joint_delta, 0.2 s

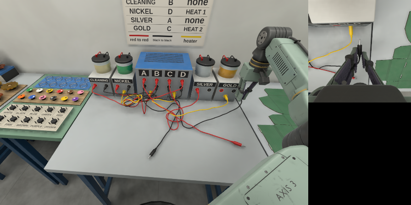R joints 65 102 -81 61 97 -102 0, 757 -353 904, 2 0 -100, -4 -100 0, 11. Torso joints 564. Base. Camera 239 5 1301, 75 5 -66, 6 -100 0

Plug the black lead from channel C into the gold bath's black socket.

R471495480456497520466489 B500500500
